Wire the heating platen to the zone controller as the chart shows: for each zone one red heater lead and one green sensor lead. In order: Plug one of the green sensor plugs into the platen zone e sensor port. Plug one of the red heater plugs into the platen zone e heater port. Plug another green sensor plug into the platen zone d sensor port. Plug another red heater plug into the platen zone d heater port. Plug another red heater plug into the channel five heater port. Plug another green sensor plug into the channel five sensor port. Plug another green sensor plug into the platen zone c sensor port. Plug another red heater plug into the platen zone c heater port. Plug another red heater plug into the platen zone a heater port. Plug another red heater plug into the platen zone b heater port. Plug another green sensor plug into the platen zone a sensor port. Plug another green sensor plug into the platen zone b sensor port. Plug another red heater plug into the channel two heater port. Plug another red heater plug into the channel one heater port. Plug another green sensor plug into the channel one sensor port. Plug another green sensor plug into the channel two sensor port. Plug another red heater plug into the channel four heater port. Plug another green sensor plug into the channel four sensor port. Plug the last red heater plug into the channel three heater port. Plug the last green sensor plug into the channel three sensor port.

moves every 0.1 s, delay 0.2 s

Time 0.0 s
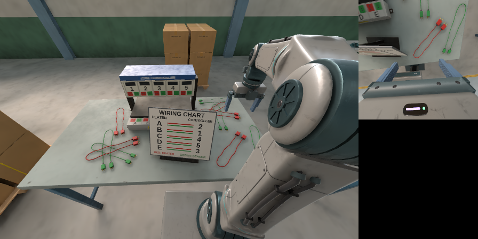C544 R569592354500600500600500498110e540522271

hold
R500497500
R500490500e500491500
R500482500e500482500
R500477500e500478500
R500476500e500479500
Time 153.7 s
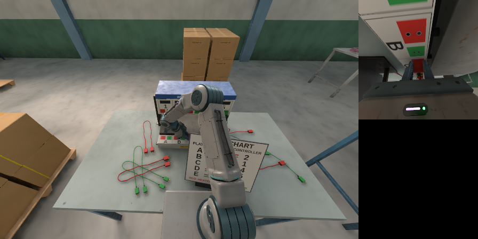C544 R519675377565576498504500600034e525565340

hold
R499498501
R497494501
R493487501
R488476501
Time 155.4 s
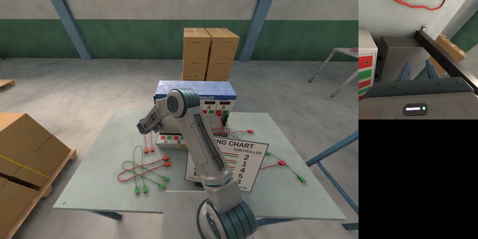C544 R460666409517560578438444556040e502566334

R455523509495463494500
R461523504494464493500
R465521499493464492500
R468518495492463492500
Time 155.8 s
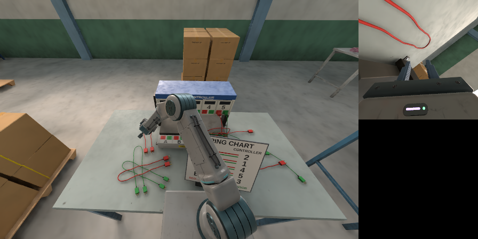C544 R440676413479565573414453518040e501573338

R471513491492464494500
R474508488491466496500
R478505484489469498500
R485503480487473497500
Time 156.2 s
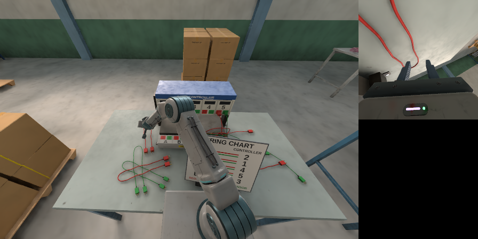C545 R426682409454576546411461476040e498576338

R494502476484478495500
R502501473481483491500e483508494
R511501470478487487500
R520500469476492483500
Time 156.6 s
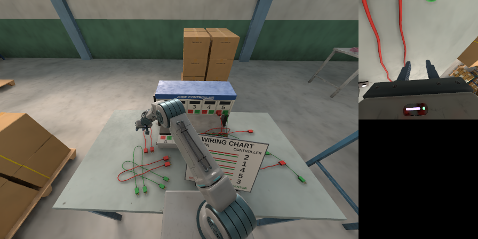C544 R423683399450586510420459456040e490579335

R525499466474496480500e478518492
R529497465473499477500e476524492
R531495464473501476500e481528498
R533493464473502475500e486532502
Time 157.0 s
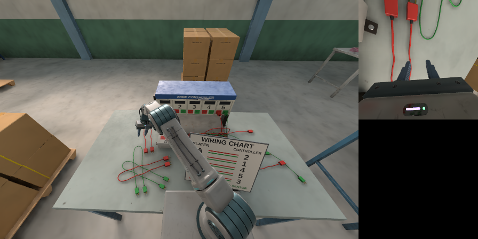C544 R433682385476593472412467464040e481586332

R533491467474502475500e491534503
R528491471478501477500e496530505
R523492477482501481500
R517493484487501486500
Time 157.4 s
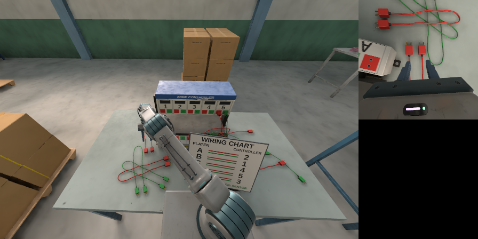C545 R446678371507580440404489475040e477598332

R511496491492500492500
R505498496496500496500
hold
R500501500500500500500
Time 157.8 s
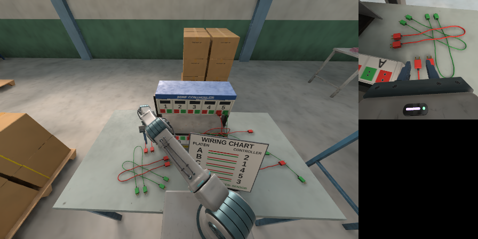C544 R451676367517570430403500477040e477604334

hold
hold
hold
R501506497500500500497
R503513495
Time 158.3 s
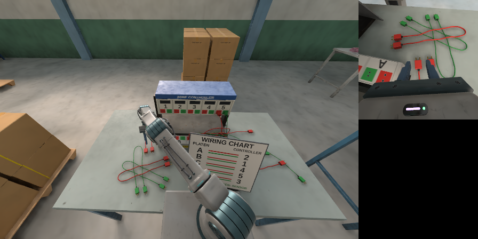C545 R451676367517569430403500477040e477604334

R503517494
R503517494
R503516495
R502514497
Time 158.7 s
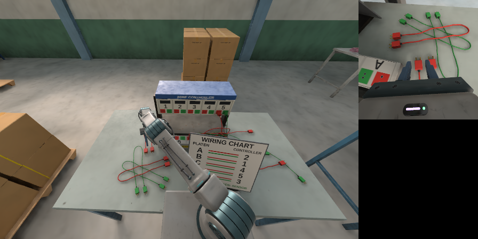C545 R452682364517569430403500477037e476605333

R501513498
R500511499
R500508500
R501505501
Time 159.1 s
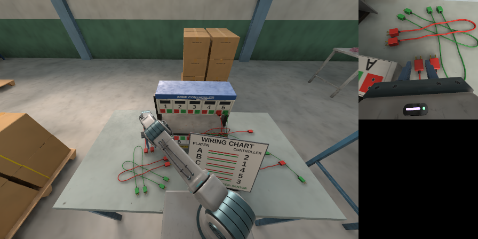C545 R452688363517569430403500477037e475608333

R501503500
R500501500500500500463
R499500500
R499499500
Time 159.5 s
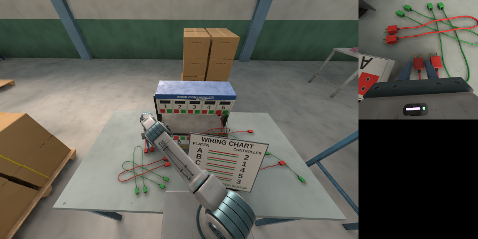C545 R452690363517569430403500477037e476609333

R499496500
R499491499
R500485499
R500481500
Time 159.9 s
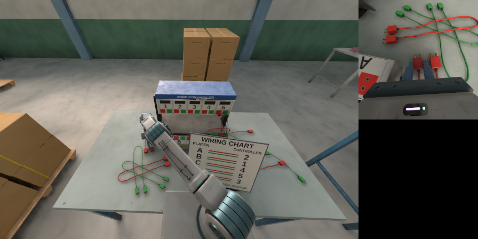C545 R452688363517569430403500477024e475608333

R500479501
R501480500
R501487499
hold
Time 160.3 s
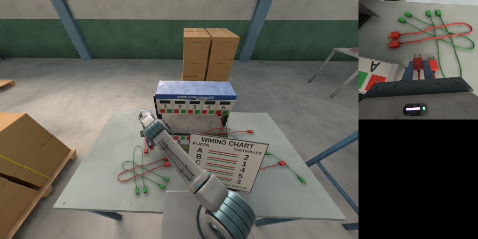C545 R452681363517570430403500477024e475601332

hold
hold
R500499501502497505500
R499498501504493511500
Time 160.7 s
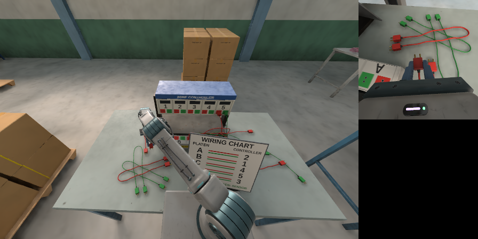C545 R452679363517569430403500477024e475601332

R499495500507488518500
R498494500510484524500
R499492501512482527500e502456482
R501490502512482527500
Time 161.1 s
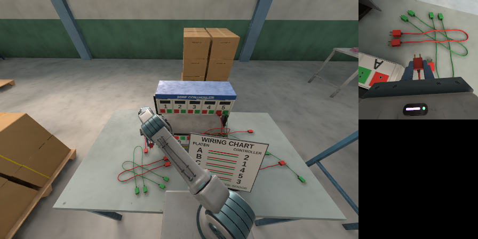C545 R452678363511577438409483463024e476588328

R504488504513482526500
R507487508515483527500
R511486511515484527500
R514484514516485527500
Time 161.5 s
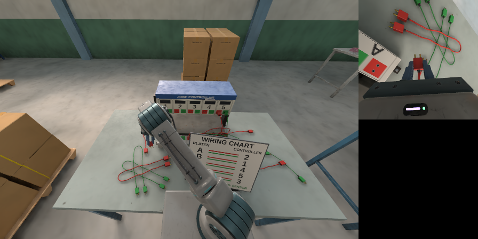C545 R452673364491589455435461435024e482569322

R517482516517486526500
R520481517518487524500
R520481517518488522500
R520481517519489521500
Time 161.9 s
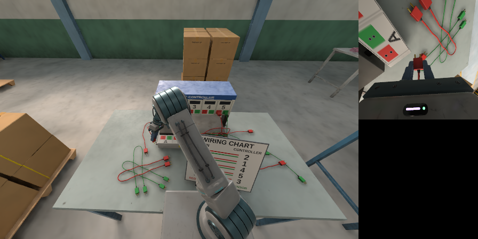C544 R459666370464589473468460414024e500555323

R520482515520491519500
R519484513520493517500
R515489510519495514500
R512496506515497511500
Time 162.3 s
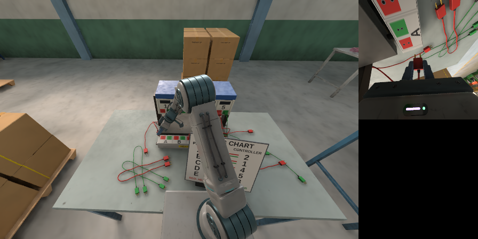C545 R467658377441580491491482402024e517547323

R507511502509498507500
R502524501
R499526500e504514516
R500519500
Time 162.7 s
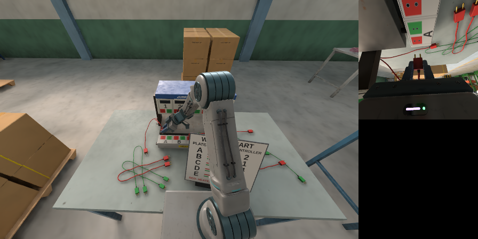C544 R471660380430572503496500400024e525549327

R501512500
R500508500
hold
hold
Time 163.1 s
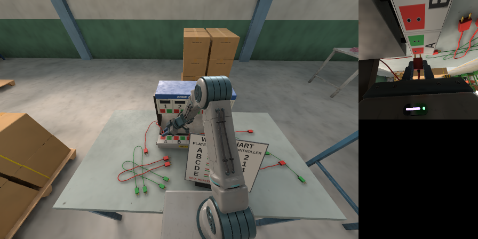C544 R471668380430572503496500400024e526553331

hold
hold
hold
R500500499
R498501499500500499500
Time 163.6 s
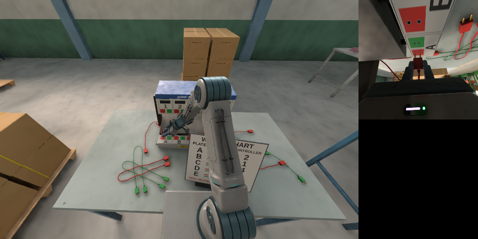C545 R471668379430572503496500400024e526553331

R498502499
R499504500
R500505500
R500505500
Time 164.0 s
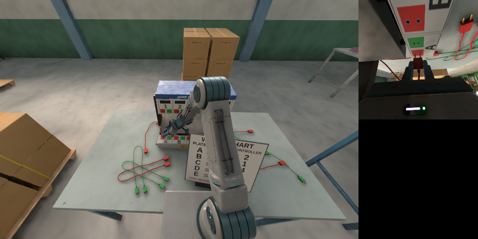C544 R471670379431573503496500400024e525554331

R500505500
R501506500
R501506500
R501507500
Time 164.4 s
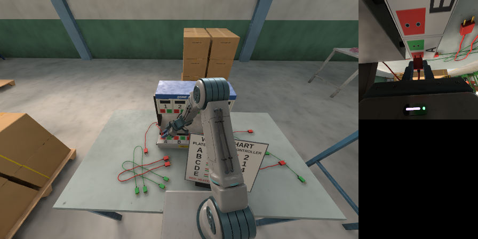C544 R471671379431572503496500400024e525555333

R501507500
R501509500
R501510500
R500511500
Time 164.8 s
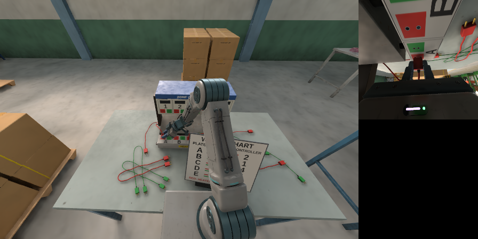C544 R471672379430571503496500400024e526556334

R500509500
R500511500
R500513500
R500501501500500499500
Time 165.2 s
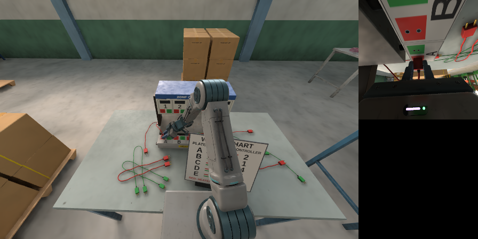C544 R470673380429571503496500400024e526557335

R500501501500500498500
hold
hold
hold
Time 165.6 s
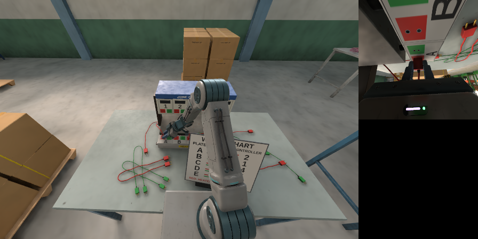C544 R471673379430571503496500400024e526557334

hold
R500504500500500498500
R500506500
R500503500
R501500500
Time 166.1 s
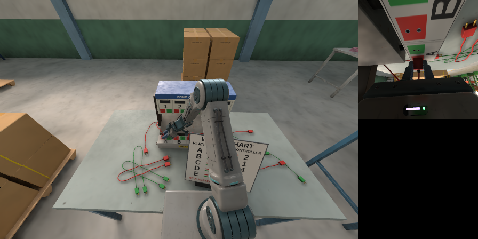C544 R471673380430572503496500400024e525557334

R501499500
hold
hold
R501499500500500500510
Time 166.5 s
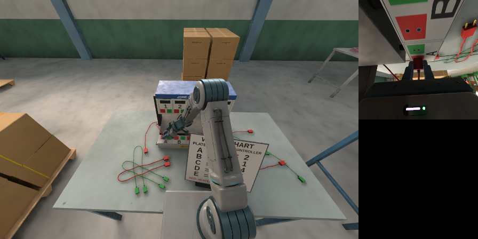C545 R471673379431572503496500400024e525556333

hold
hold
hold
R501498500
R503494500
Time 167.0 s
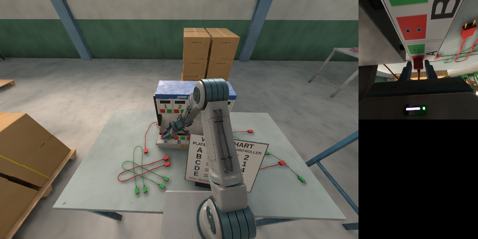C544 R471673379431572503496500400034e525556333

R508486499
R513476499
R513471500499502500500
R508471502497506502500
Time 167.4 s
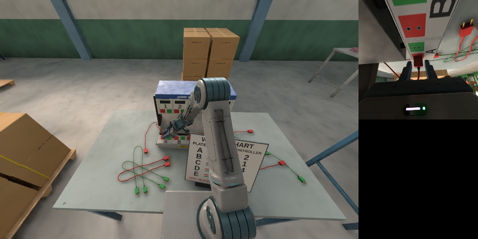C545 R474667379431572503496500400034e527551330

R499476506494514504500
R491482509490523507500
R485486511487528510503
R483487513485530512500
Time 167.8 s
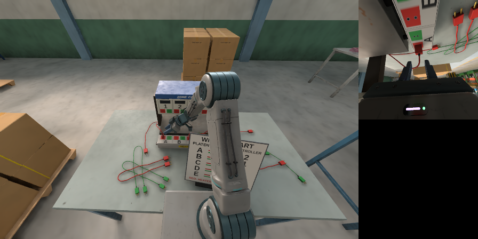C544 R475657381429570509481493402034e528545324

R483488513485530513500
R483489511485530513500
R485490509484529513503
R487491508484528514500
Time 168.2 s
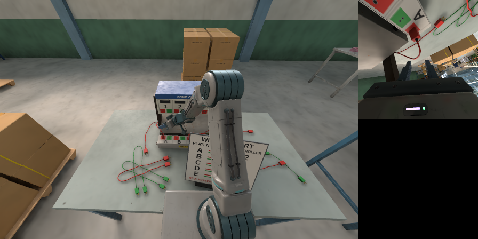C545 R468652386425560528444466424037e528544322

R489492506484528515500
R490493505483528516500
R491494503483527517500
R494495503484527518500
